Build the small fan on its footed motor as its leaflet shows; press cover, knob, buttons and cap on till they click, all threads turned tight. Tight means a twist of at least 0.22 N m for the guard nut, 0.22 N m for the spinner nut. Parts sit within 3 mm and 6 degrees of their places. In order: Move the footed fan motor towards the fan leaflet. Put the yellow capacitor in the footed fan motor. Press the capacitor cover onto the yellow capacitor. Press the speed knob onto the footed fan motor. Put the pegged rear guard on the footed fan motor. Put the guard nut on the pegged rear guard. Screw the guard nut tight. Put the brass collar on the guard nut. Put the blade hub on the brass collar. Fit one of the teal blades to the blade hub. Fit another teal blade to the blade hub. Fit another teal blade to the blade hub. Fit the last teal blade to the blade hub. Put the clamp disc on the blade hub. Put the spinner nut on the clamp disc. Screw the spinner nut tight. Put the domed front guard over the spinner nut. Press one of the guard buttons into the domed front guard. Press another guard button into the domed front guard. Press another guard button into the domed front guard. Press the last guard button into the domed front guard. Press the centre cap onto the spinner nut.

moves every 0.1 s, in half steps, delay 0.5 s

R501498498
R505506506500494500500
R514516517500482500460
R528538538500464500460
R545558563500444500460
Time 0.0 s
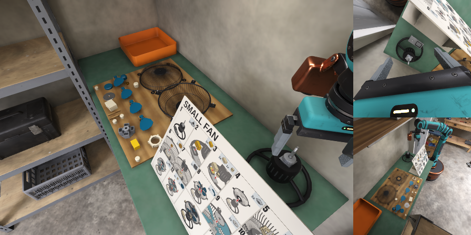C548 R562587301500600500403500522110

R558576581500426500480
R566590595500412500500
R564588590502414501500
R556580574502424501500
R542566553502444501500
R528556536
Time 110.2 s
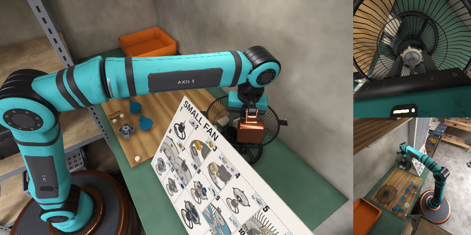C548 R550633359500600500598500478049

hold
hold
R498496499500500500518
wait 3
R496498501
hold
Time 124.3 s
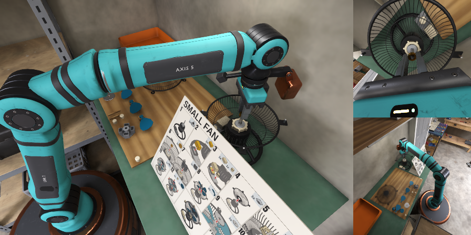C548 R550620359500600500494500600021

R497512501
R497512501
R497512501
R497514501
R497512501
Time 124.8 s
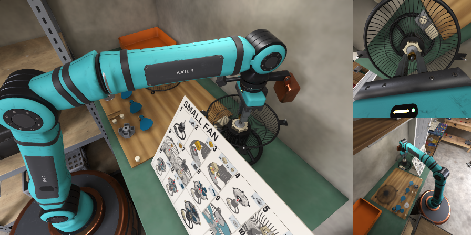C548 R550623359500600500494500600021

hold
hold
hold
hold
hold
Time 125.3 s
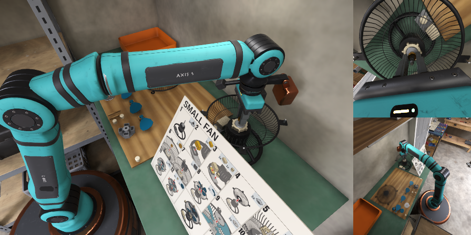C548 R550626359500600500494500600021

R496498499
R496500499
R496506499
R496508501
R496512501
R497510501
R497508501
R497504501
hold
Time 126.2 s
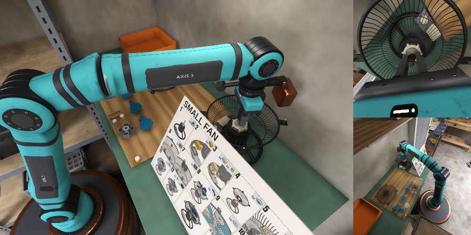C548 R550627359500600500494500600021

hold
R498498499500500500510
hold
hold
hold
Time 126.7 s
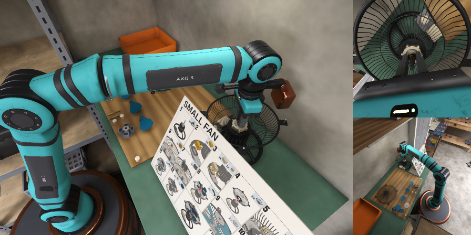C548 R550630359500600500494500600021

R496498501
hold
hold
hold
R497478501
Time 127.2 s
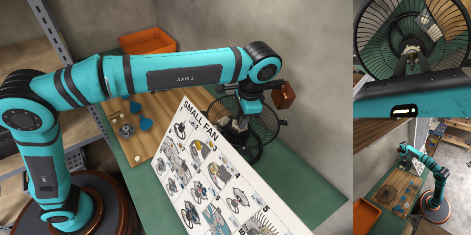C548 R550630359500600500494500600031

R497454501
R497420501
R493400502
R479400512500498500500
R459418525500498500540
R426448548500498500540
R397472566500498500540
R371486581500498500520
